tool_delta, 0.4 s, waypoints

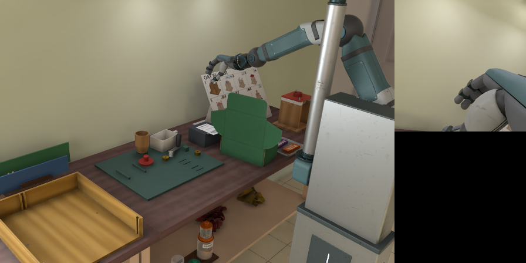R 78 440 1591, -56 81 18, -30 -40 86, 42, tips 16 19 125, 21 75 126, 4 76 125. Base. Camera 1613, 2 40 92, 100 -5 0

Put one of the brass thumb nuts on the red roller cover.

R498500499500499500501t500500500i500500500m500500500 B475500500
